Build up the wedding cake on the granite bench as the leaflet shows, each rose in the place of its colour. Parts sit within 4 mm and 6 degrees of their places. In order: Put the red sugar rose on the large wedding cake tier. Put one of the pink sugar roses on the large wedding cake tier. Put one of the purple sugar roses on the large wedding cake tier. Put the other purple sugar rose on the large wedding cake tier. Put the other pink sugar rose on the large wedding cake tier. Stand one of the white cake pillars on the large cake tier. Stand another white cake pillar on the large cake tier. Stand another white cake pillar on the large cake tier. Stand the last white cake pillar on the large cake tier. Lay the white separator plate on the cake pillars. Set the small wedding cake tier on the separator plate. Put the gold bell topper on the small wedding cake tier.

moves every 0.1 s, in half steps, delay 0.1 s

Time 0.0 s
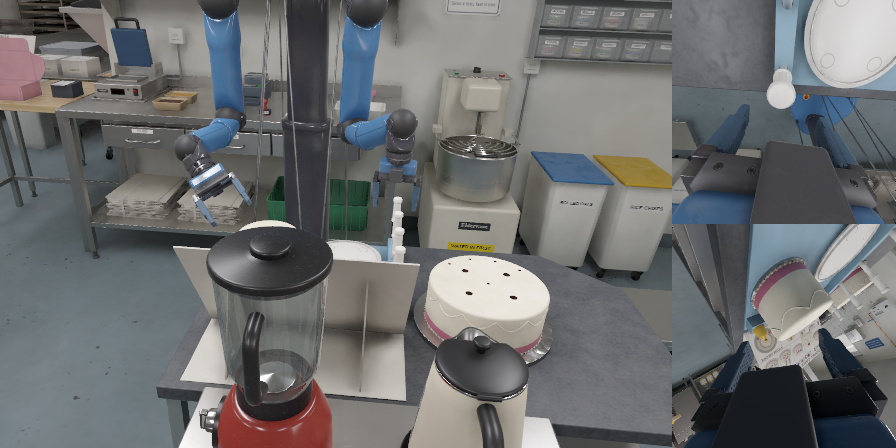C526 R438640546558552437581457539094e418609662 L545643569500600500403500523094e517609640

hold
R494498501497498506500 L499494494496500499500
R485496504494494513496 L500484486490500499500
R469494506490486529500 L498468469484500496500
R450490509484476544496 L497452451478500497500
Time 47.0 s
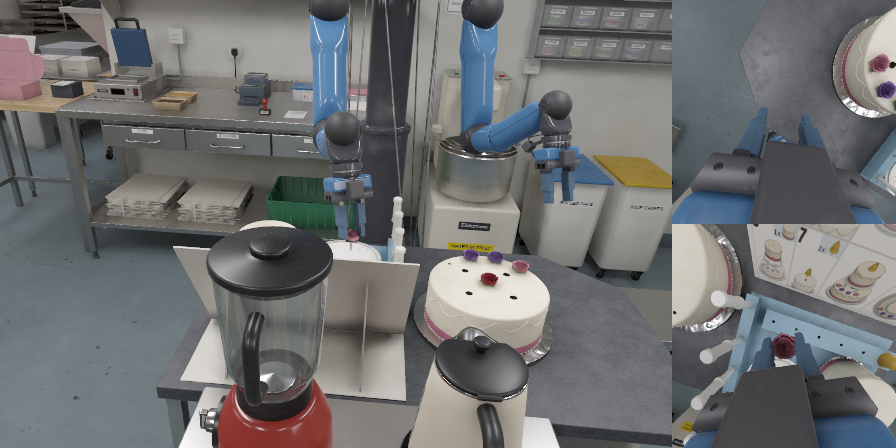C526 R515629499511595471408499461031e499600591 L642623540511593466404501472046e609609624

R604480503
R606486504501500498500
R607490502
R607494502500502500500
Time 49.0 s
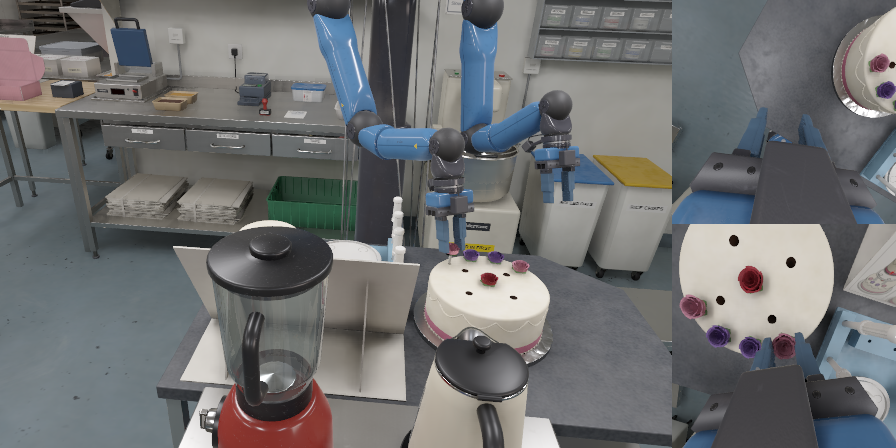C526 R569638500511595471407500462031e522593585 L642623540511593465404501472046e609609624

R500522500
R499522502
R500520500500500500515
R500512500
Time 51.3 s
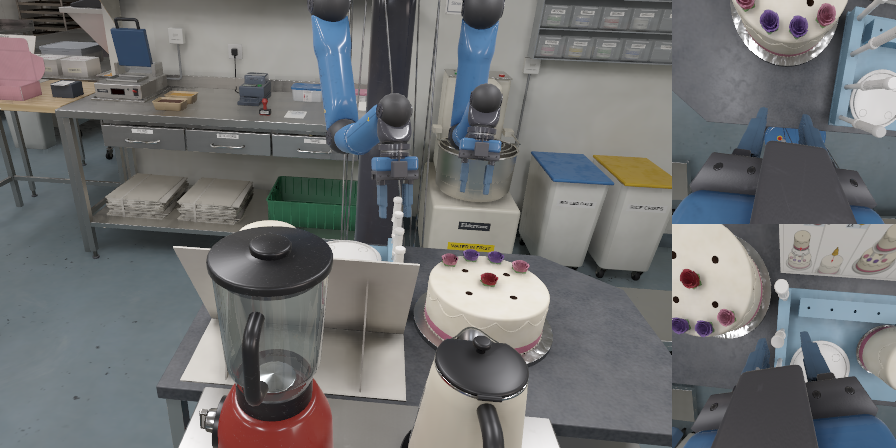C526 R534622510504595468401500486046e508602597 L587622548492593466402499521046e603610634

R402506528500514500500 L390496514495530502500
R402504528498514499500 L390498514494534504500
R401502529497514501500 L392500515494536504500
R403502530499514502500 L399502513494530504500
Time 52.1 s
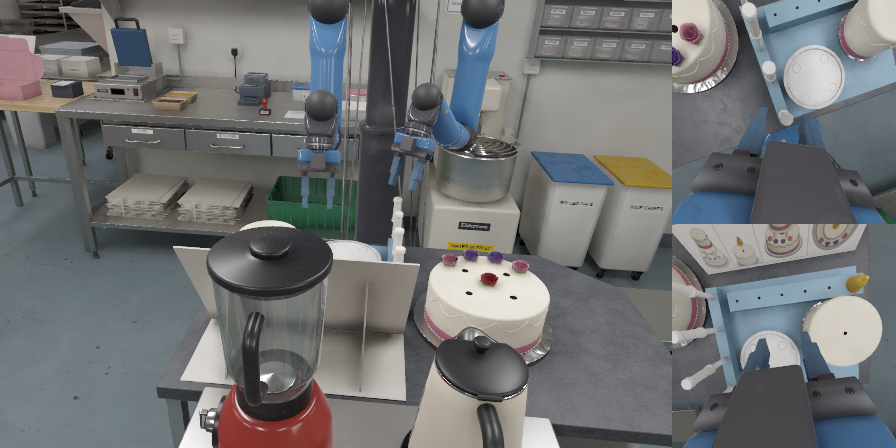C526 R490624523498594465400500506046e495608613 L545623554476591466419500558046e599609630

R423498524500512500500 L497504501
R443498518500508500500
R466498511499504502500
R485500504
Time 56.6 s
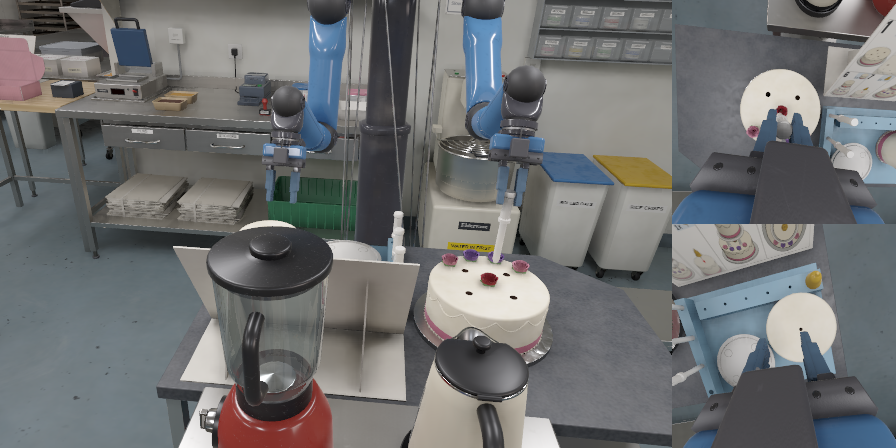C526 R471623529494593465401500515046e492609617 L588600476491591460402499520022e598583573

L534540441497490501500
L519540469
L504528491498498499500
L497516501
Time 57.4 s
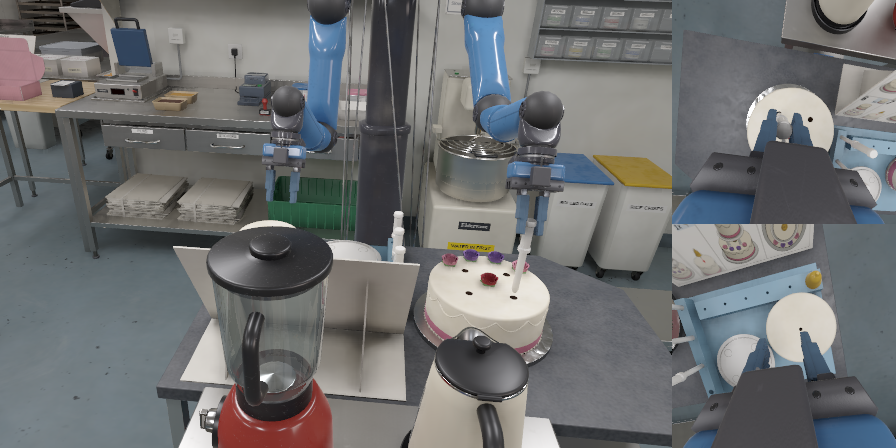C526 R471623529495593465401500515046e492609617 L594609466494591458401500514022e601576567

L500508500
L501516498
L501518498
L500520500
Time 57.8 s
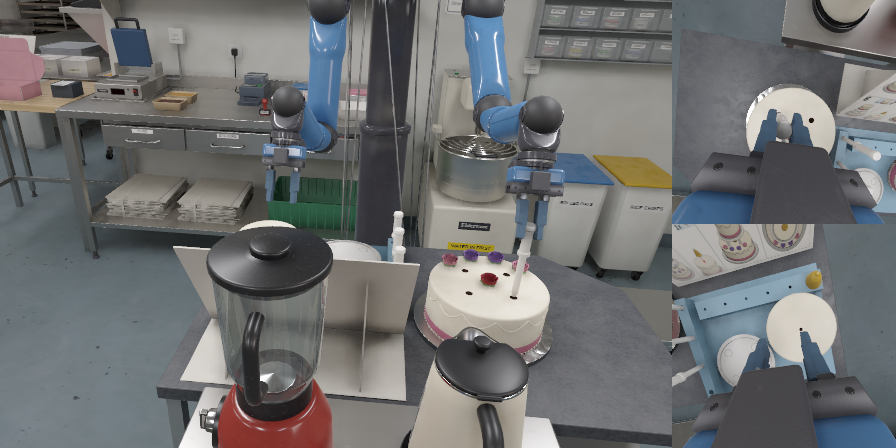C526 R471623529494593465401500515046e492609617 L595612465494591458401500514022e601577567

L499530502
L500540500
L502548501
L502556501
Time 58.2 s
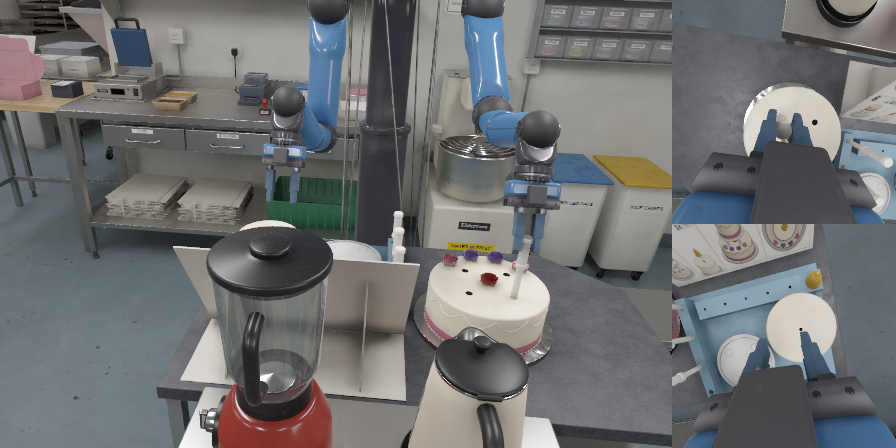C526 R471623529494593465401500515046e492609617 L595619465494591458401500514022e601578568

L499560502
L499558502
L500546500
L500532500500500500524
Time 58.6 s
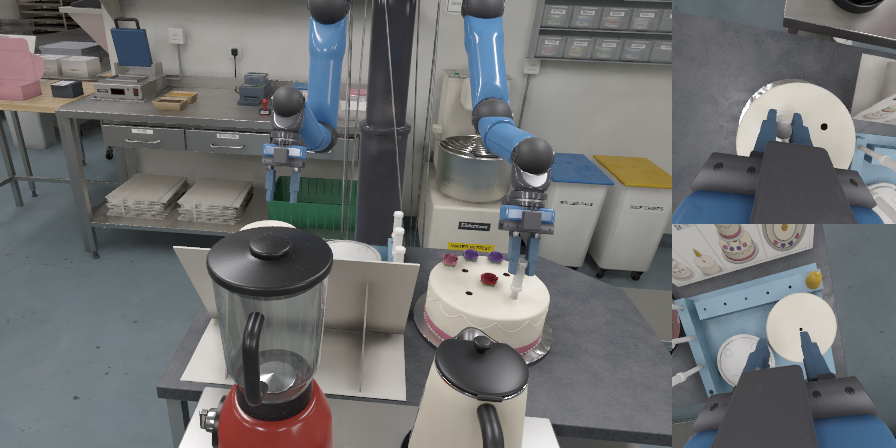C526 R471623529494593465401500515046e492609617 L595632465494591459401500514022e601579569

L500516500
L500504500
hold
hold
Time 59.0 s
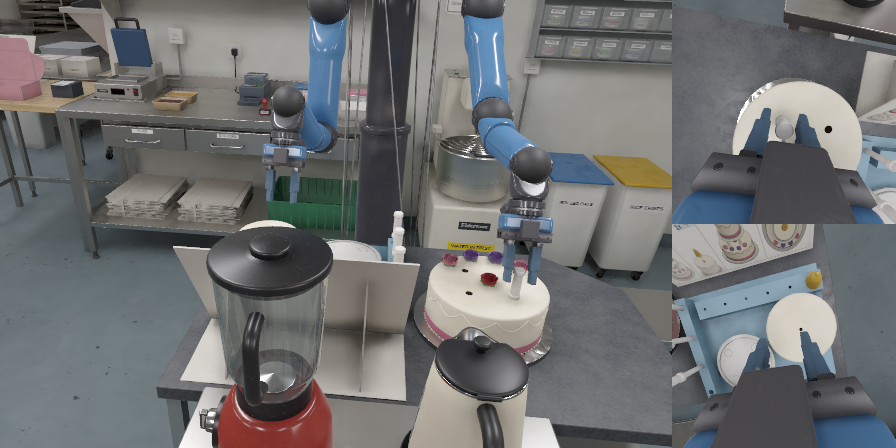C526 R471623529494593465401500515046e492609617 L595636465494591459401500514044e601579569

hold
hold
hold
hold
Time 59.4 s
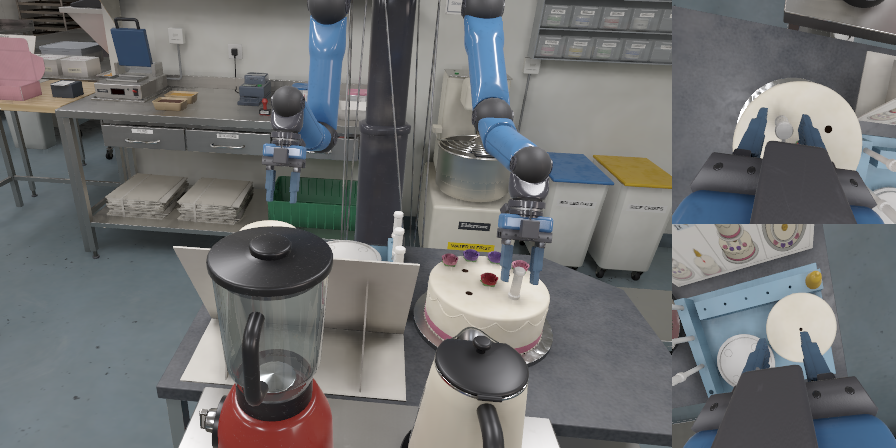C526 R471623529494593465401500515046e492609617 L595636465494591459401500514046e601579569

hold
hold
hold
L502488501
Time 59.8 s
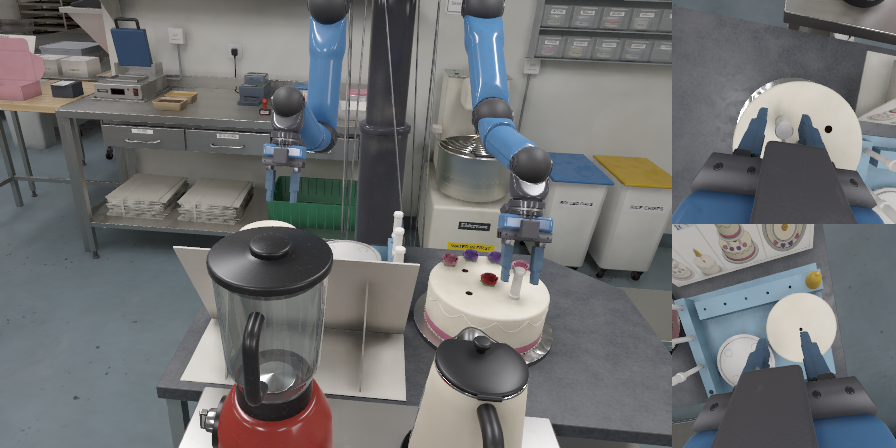C526 R471623529494593465401500515046e492609617 L595636465494591459401500514046e601579569

L499472502
L493454510
L484444521
L463456547500504500500
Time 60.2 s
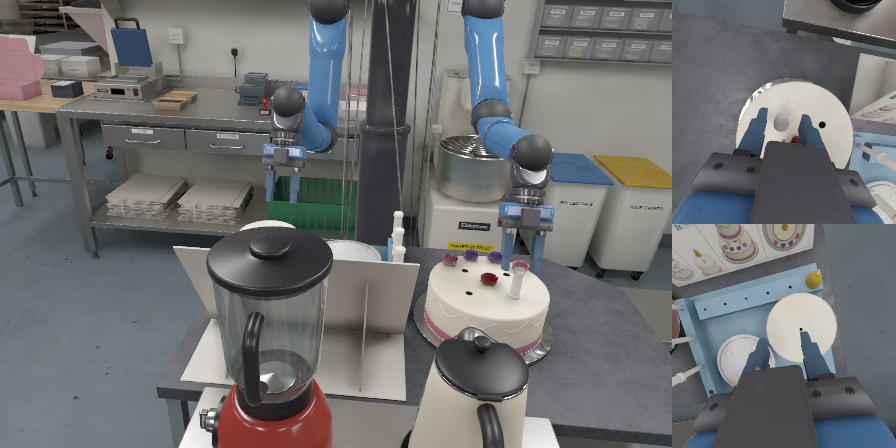C526 R471623529494593465401500515046e492609617 L594628467494591458401499514046e601580570

L442478570501508498500
L432492581503512499500
L431494583504514500500
L431496583504514500500
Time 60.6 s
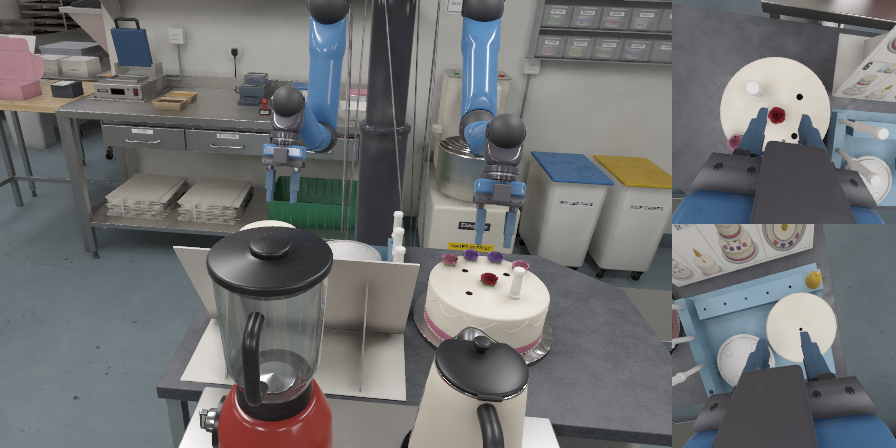C526 R471623529495593465401500515046e492609617 L581623482491591460402500521046e597589580

L432498581503512499500
L434498582503512499500
L433498584503512499500
L431498585503512499500
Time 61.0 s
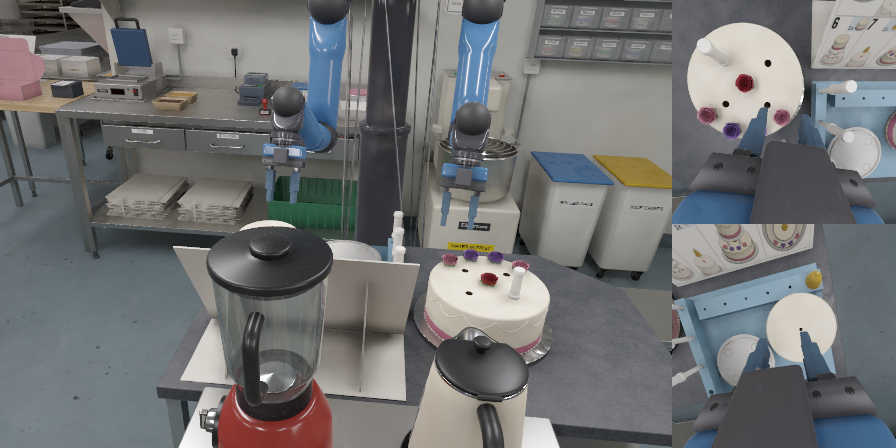C526 R471623529494593465401500515046e492609617 L567622500489592462405501530046e593597593

L431498585504514500500
L431500583504516502500
L432502581502516501500
L436504577502512501500
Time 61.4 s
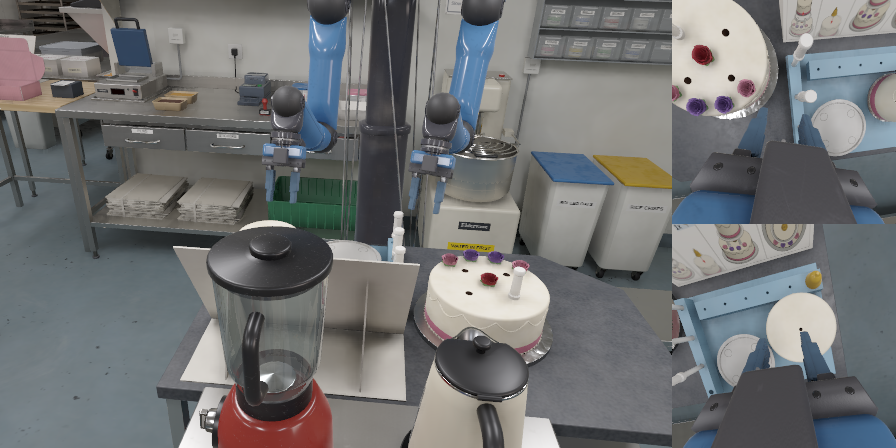C526 R471623529494593465401500515046e492609617 L552622519485592465408500540046e590602604

L445506567502506501500
L465512543
L484516521
L494510508
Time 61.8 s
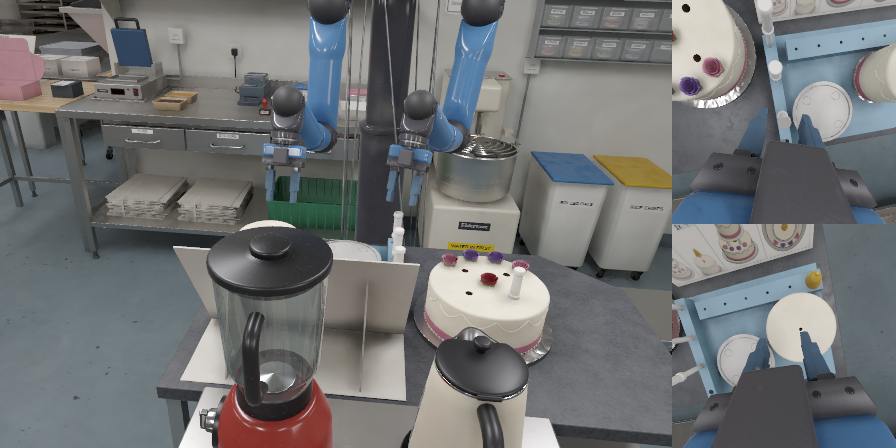C526 R471623529495593465401500515046e492609617 L542624531484593466410500543046e588605612

L497504501
L500502500500502500500
hold
hold
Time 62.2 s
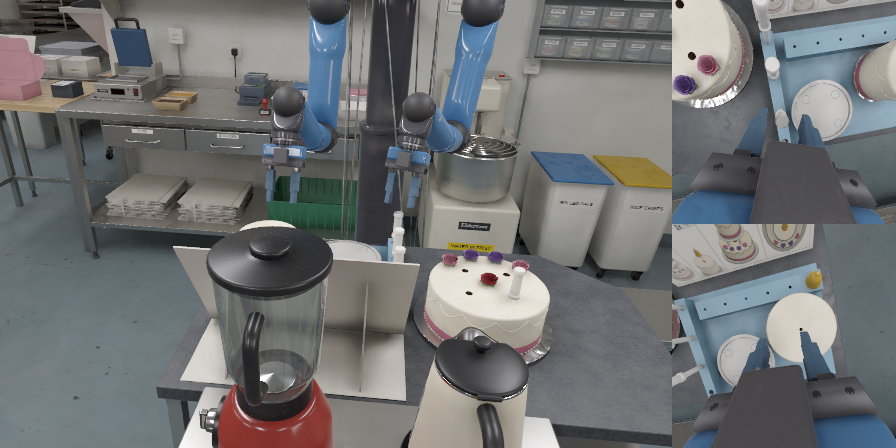C526 R471623529494593465401500515046e492609617 L541625531483593466410500544046e588605613

hold
L499512502
L499526502
L501540503
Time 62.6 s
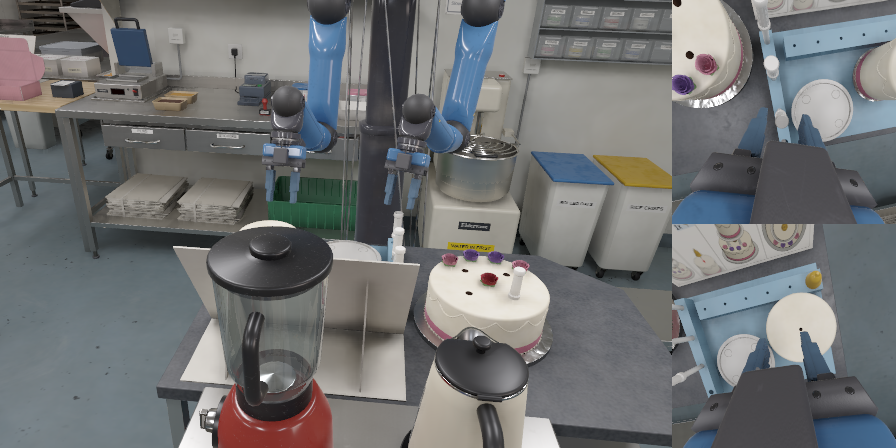C526 R471623529495593465401500515046e492609617 L541627532483593466410500544046e589605613

L502544501
L500540500
L500530500
L499516502
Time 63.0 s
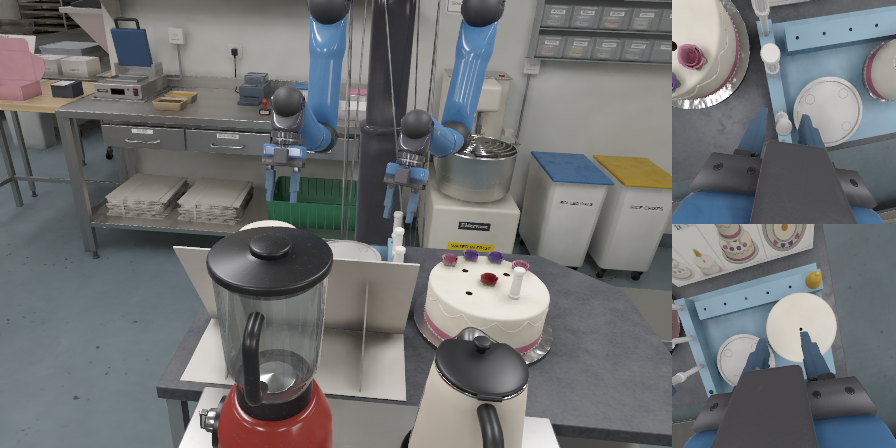C526 R471623529494593465401500515046e492609617 L541636532483593466410500544046e590606616

hold
hold
L500498500500500500464
L500500500
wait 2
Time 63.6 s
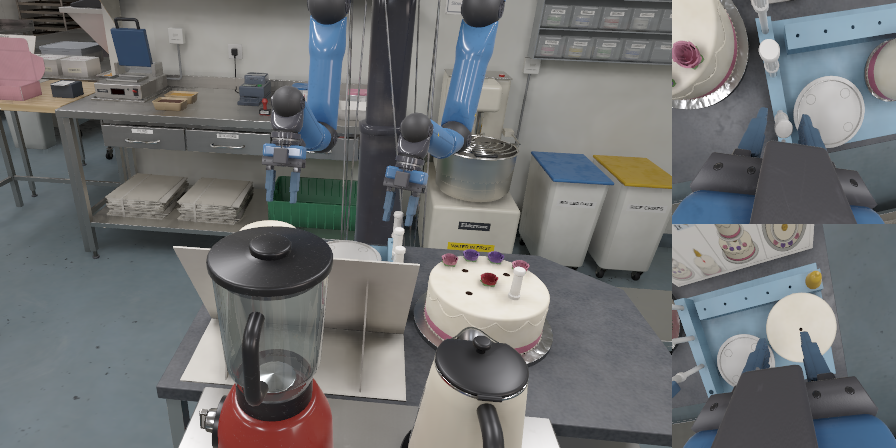C526 R471623529494593465401500515046e492609617 L541637532483593466410500544046e591607617

L500500500
hold
hold
hold
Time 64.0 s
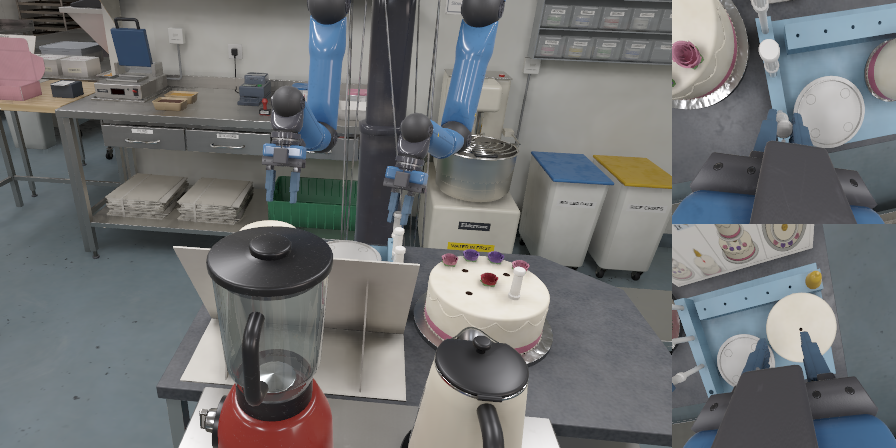C526 R471623529494593465401500515046e492609617 L541637532483593466410500544021e591606617

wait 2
L500488500
L502476501
L500462500
L500452500
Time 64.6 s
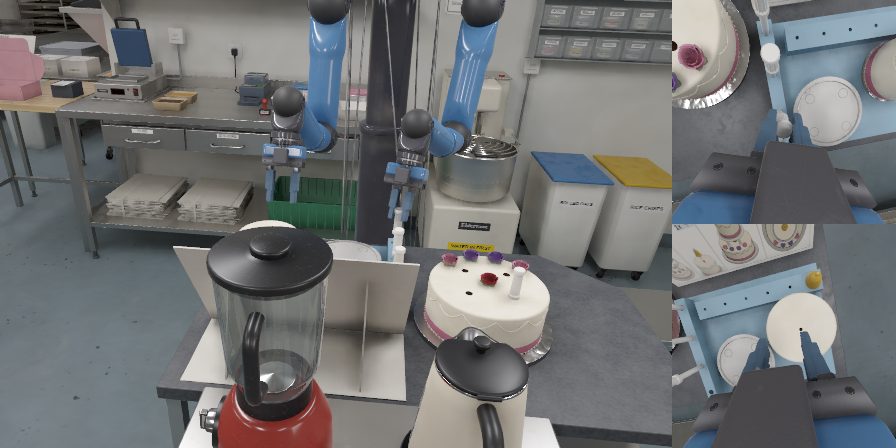C526 R471623529494593465401500515046e492609617 L541634532483593466410500544021e591606616

L502440496
L505432489
L513424471
L523422454500502500500
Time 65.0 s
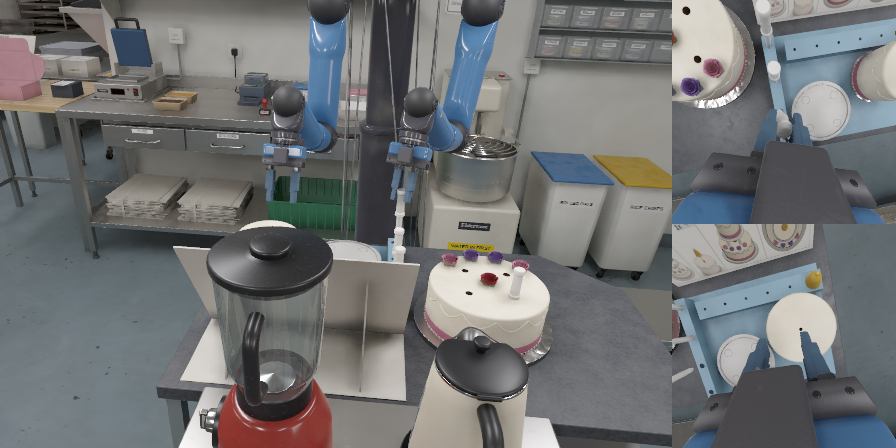C526 R471623529494593465401500515046e492609617 L542620530483593466410500544021e588605611

L531434437
L536450426501502498500
L539462419
L543472414500502500500
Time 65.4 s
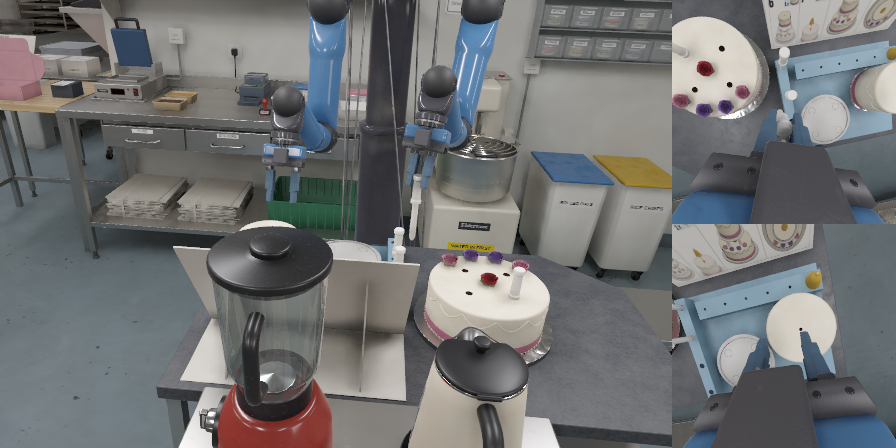C526 R471623529494593465401500515046e492609617 L549606515483593467411500546021e585598597

L544482413
L544488413
L543490414
L542494412497502501500
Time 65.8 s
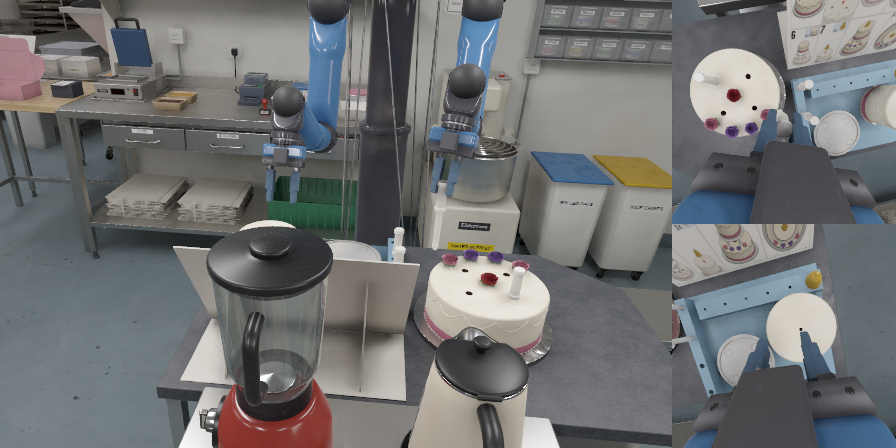C526 R471623529494593465401500515046e492609617 L559603495483593468411499546021e587589582

L543500412
L542504413498502499500
L537516424
L530528439
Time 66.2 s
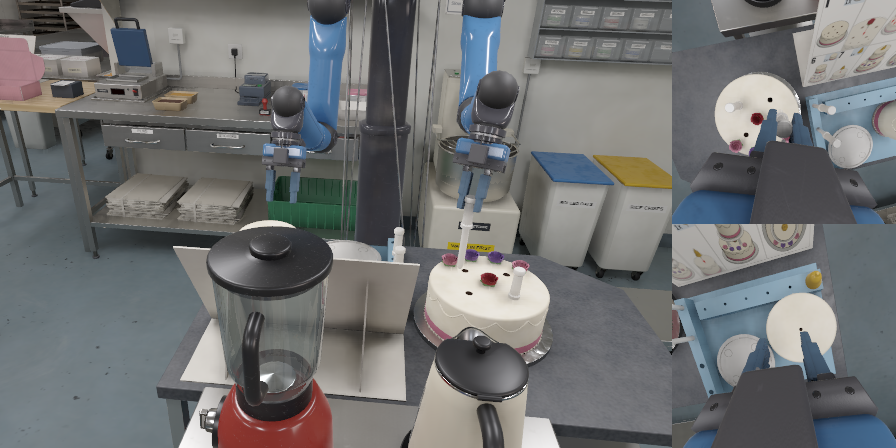C526 R471623529494593465401500515046e492609617 L569603476482593468412500548021e591578570

L518530466
L505524489
L498514499
hold
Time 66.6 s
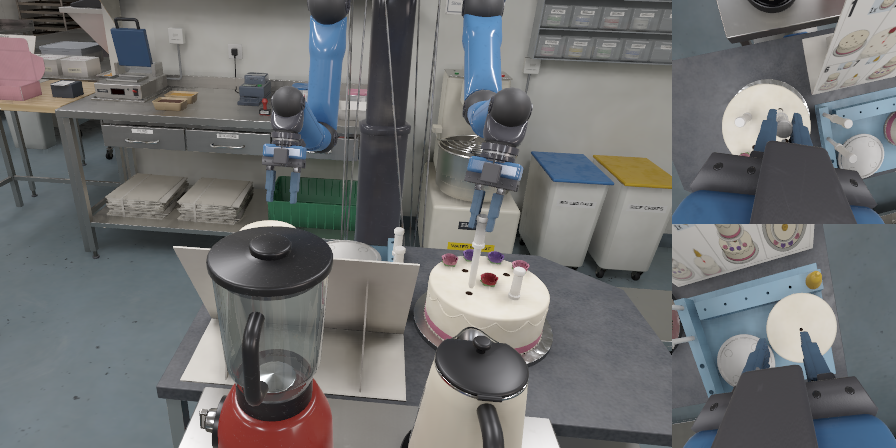C526 R471624529494593465401500515046e492609617 L572609469482593467412500548021e593573565

L499502502
L499502502
hold
hold
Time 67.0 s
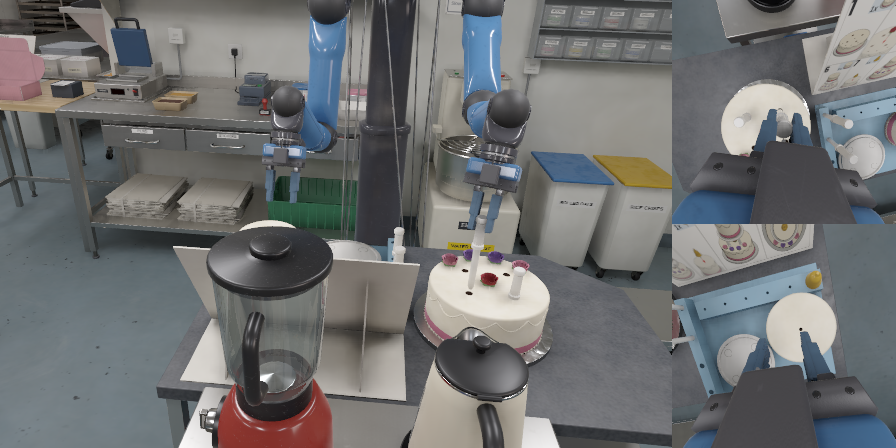C526 R471623529494593465401500515046e492609617 L572609469482593467412500548021e593574566

L500506500
L499514502
L499520502
L500522500
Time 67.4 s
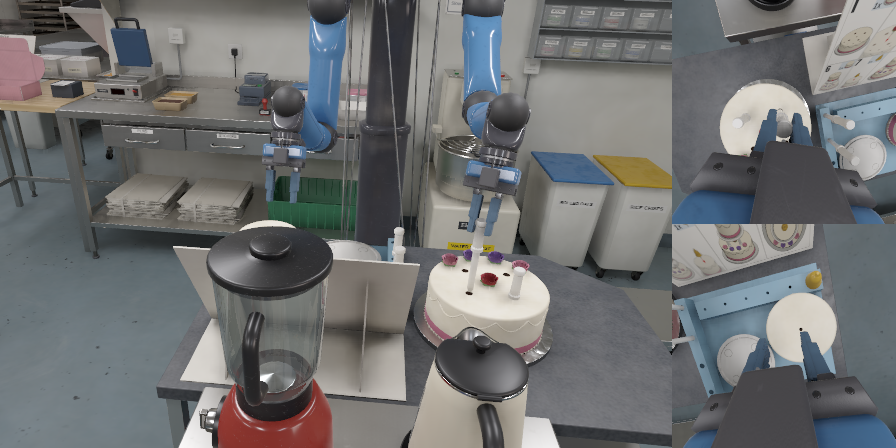C526 R471623529494593465401500515046e492609617 L572612469482593467412500548021e593574566

L500530500
L500540500
L500550500
L500554500
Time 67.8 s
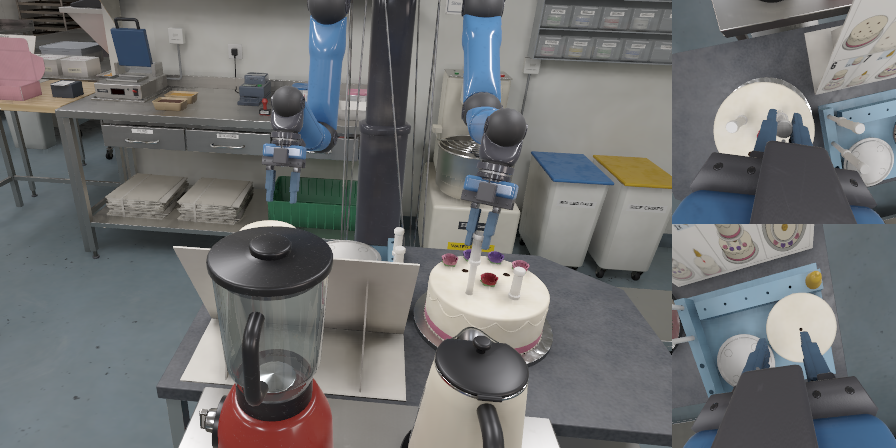C526 R471623529494593465401500515046e492609617 L572620469482593467412500548021e593575567

L500558500
L500558500
L502546501
L502530501500500500524
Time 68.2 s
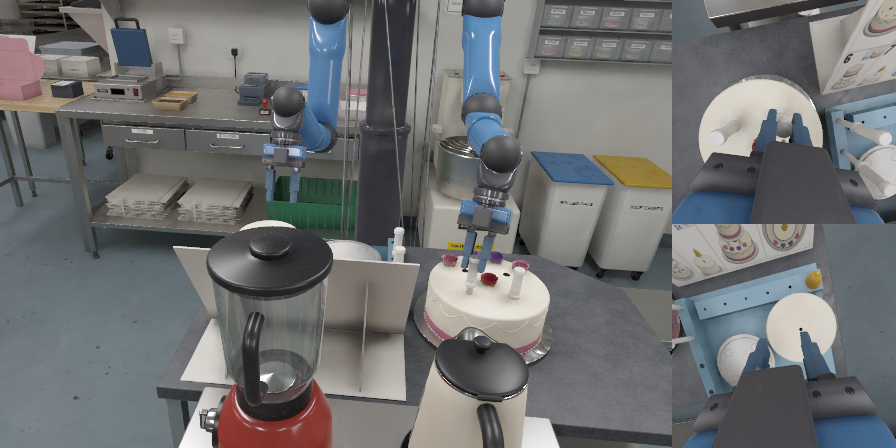C526 R471623529494593465401500515046e492609617 L572633469482593467412500548021e593576568

L500516500
L500506500
hold
hold
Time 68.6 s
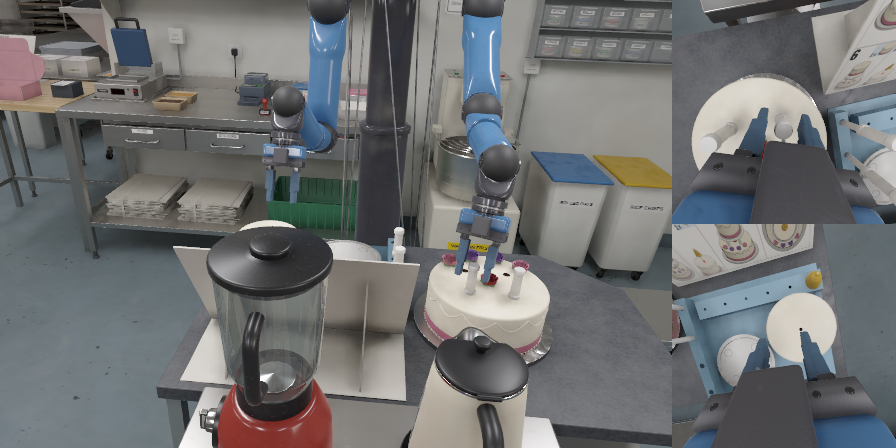C526 R471623529494593465401500515046e492609617 L572636469482593467412500548046e594576567

hold
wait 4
L502498501
hold
hold
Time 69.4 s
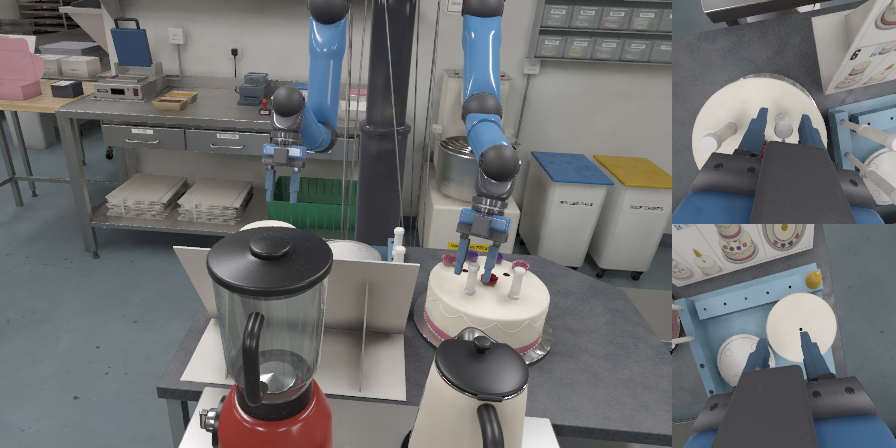C526 R471623529494593465401500515046e492609617 L572636469482593467412500548045e594576567

hold
L500488500
L500474500
L499454502
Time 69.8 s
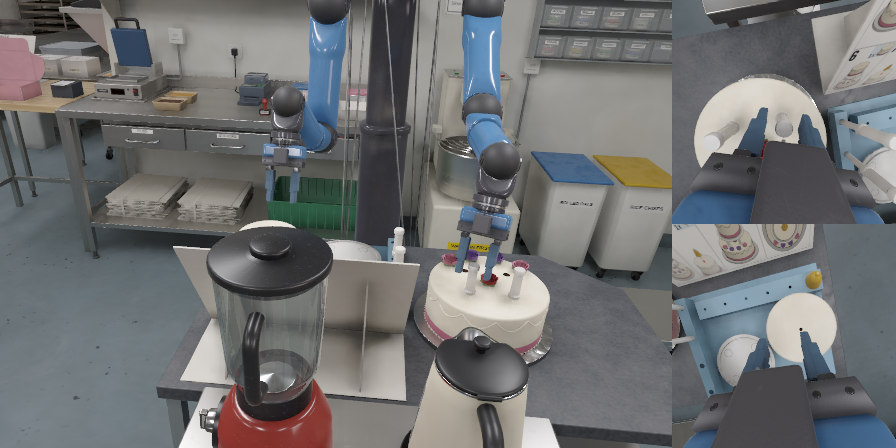C526 R471623529494593465401500515046e492609617 L572634469482593467412500548045e594576567

L494438508
L475442530502494501500
L455456554502490501500
L444474569500488500500
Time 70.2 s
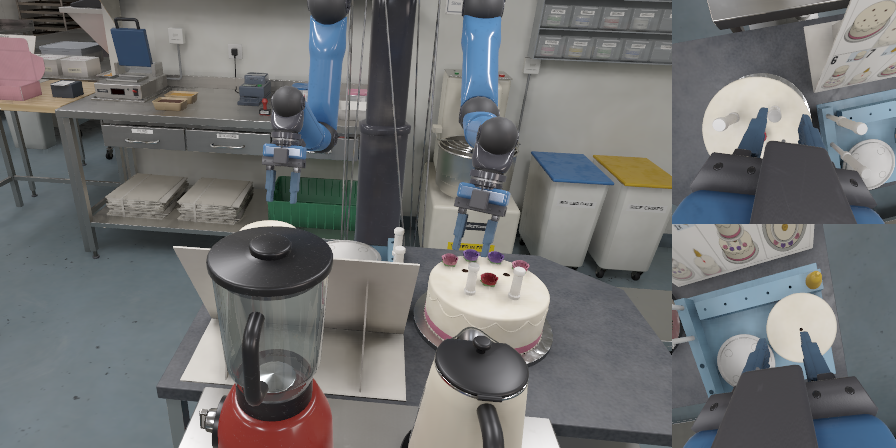C526 R471623529494593465401500515046e492609617 L568622474483593467411499545045e593578570

L439490576500488500500
L437500575500488500500
L437504575500488500500
L439506576500488500500
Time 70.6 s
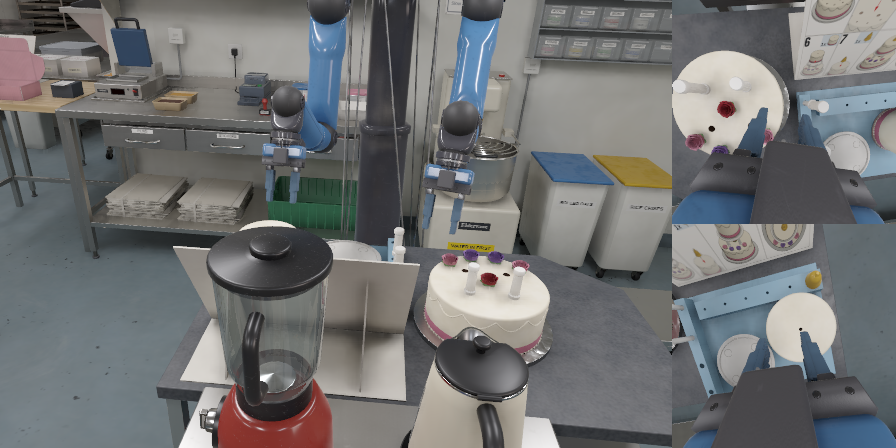C526 R471623529495593465401500515046e492609617 L555620490486593465407500537045e587589582

L440508574502488501500
L445510567502490501500
L454512558501494498500
L471516535500496500500
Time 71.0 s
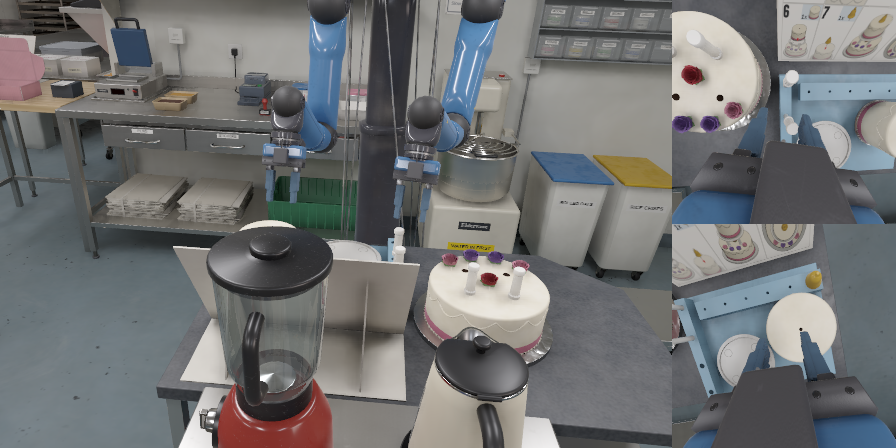C526 R471623529494593465401500515046e492609617 L542622506489593464404500529045e582595593

L486518516
L496512505
hold
hold
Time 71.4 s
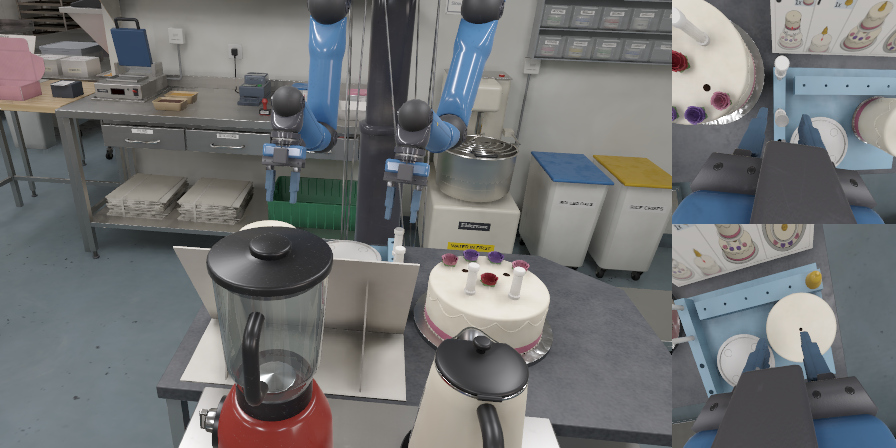C526 R471623529494593465401500515046e492609617 L539624509489593464404499528045e581597596

hold
L500512500
L500526500
L502540501
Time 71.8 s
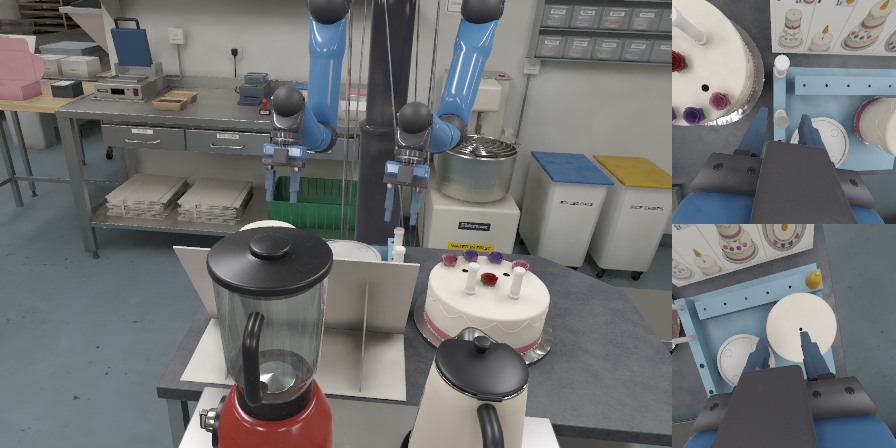C526 R471623529495593465401500515046e492609617 L539627509489593464404499528045e582597597

L503546499
L501540498
L500530500
L499516502
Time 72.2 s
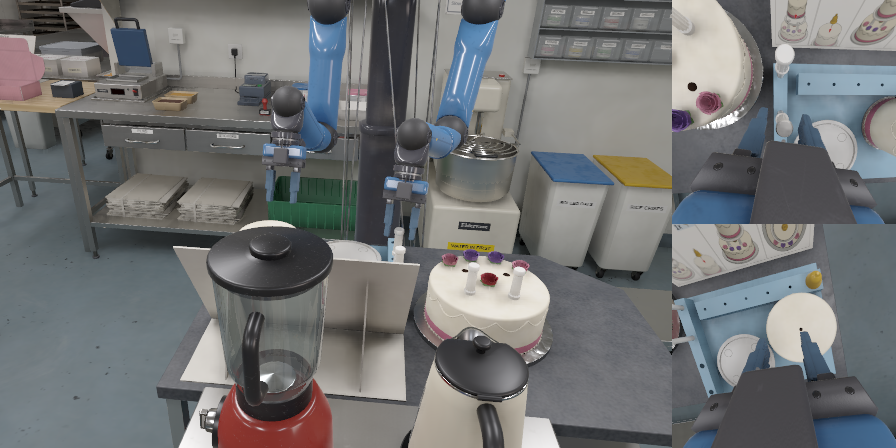C526 R471623529494593465401500515046e492609617 L540636509489593464404499528045e583598598

hold
hold
L500498500500500500464
L500500500
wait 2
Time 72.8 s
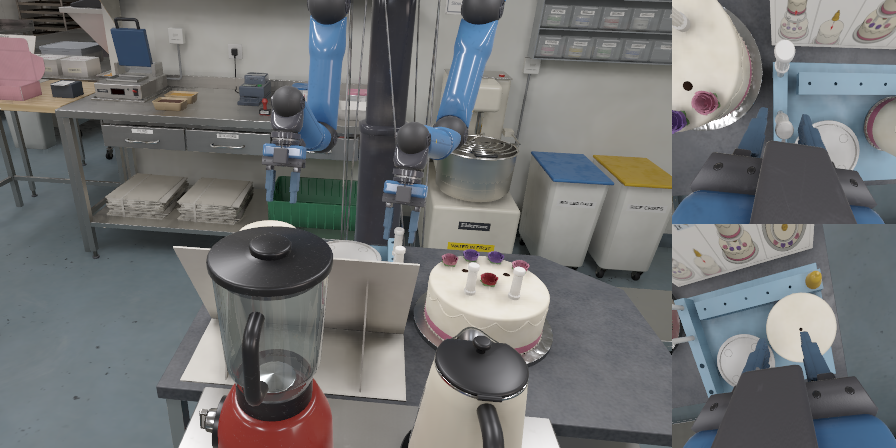C526 R471623529494593465401500515046e492609617 L539637509489593464404499528045e583599599

hold
hold
hold
hold
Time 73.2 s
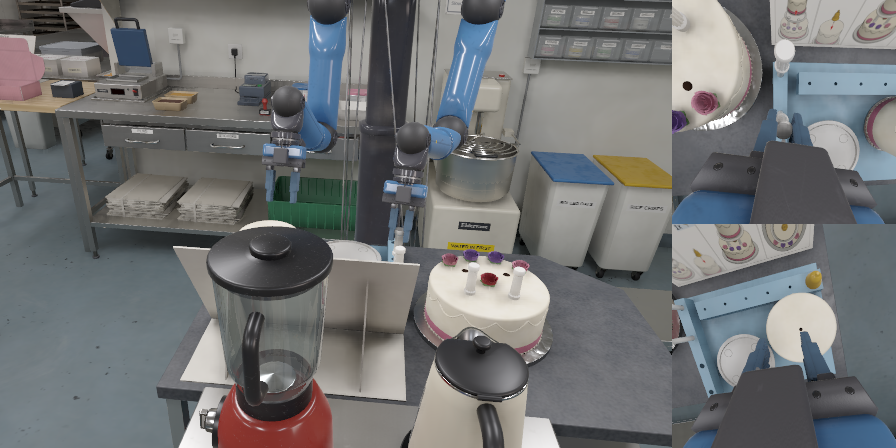C526 R471623529494593465401500515046e492609617 L539637509489593464404499528021e583599599

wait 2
L500486500
L500472500
L500460500
L502448501
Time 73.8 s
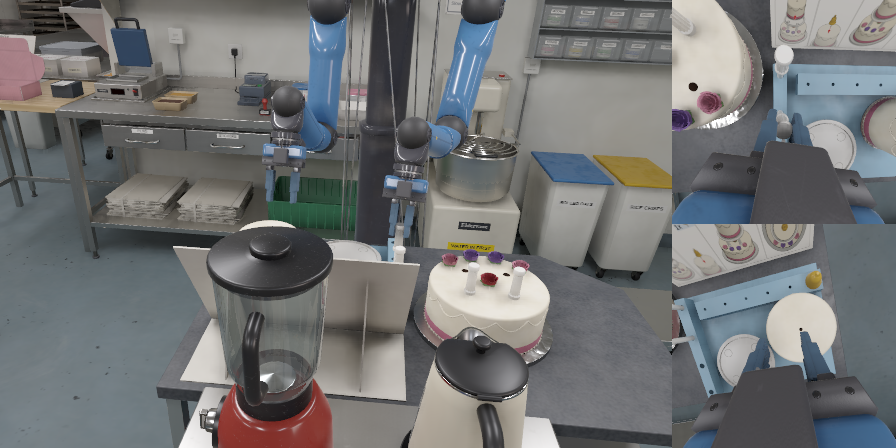C526 R471623529494593465401500515046e492609617 L539633509489593464404499528021e583598598

L504432500
L511420496
L526412490501502498500
L545412483
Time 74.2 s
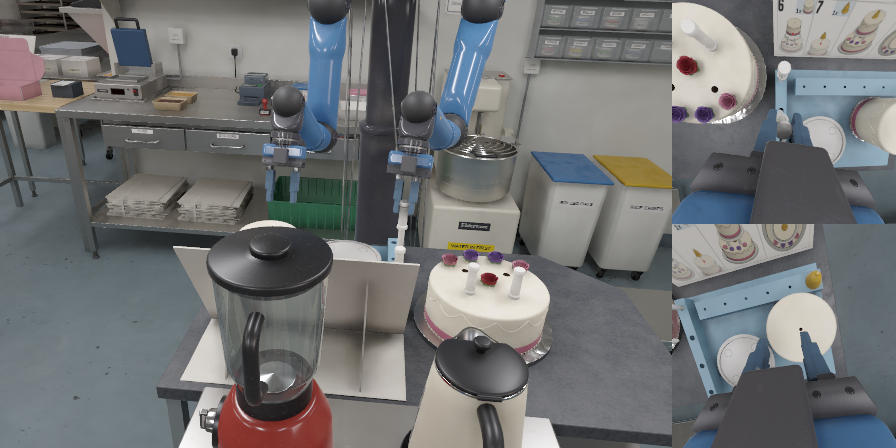C526 R471623529495593465401500515046e492609617 L541617508489593464404500528021e581596595

L566426475500502500500
L581444471500502500500
L592464467
L597478465500502500500
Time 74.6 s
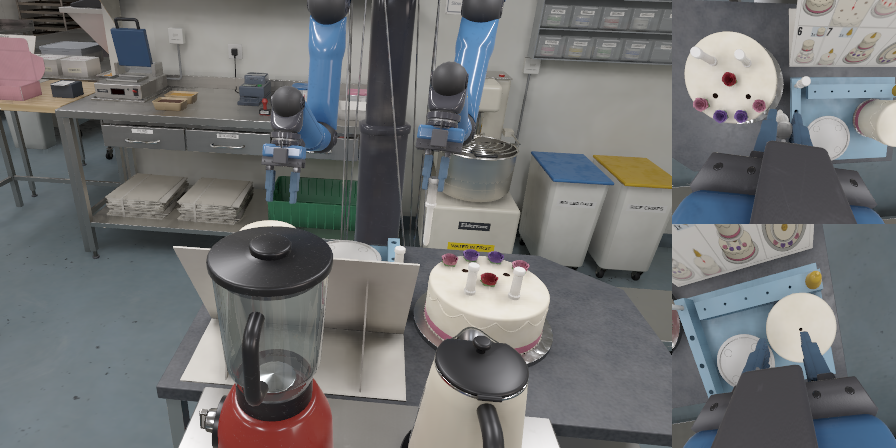C526 R471623529495593465401500515046e492609617 L557602503489593464405500530021e585592587

L600490464
L600498464
L600504464500502500500
L597510465
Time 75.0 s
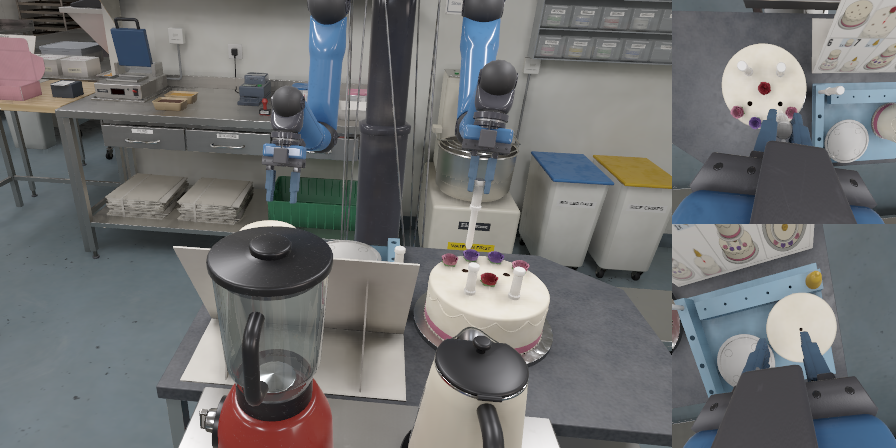C526 R471623529495593465401500515046e492609617 L579601494488593465405499531021e594590582

L587522469
L573532476498502499500
L543532487
L513526495
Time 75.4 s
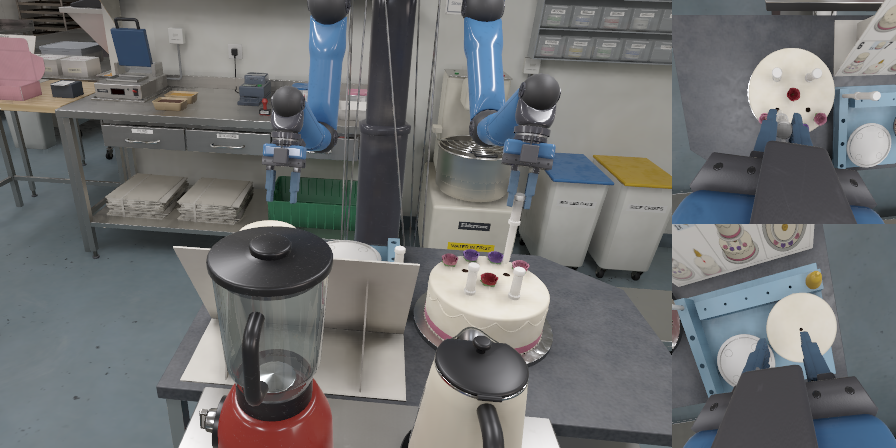C526 R471623529494593465401500515046e492609617 L597606488487593465405499532021e603589579

L500516500
L497506501
hold
hold
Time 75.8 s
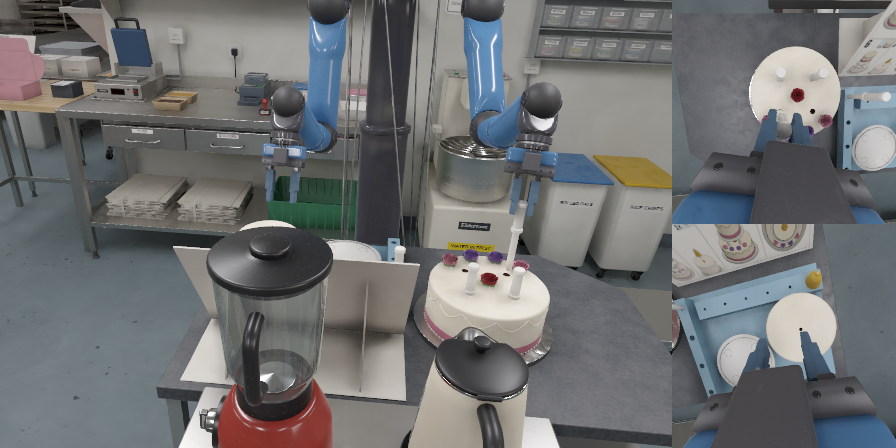C526 R471623529495593465401500515046e492609617 L598609488488593464405500532021e604590581

hold
L499506502
L498514504
L498518504
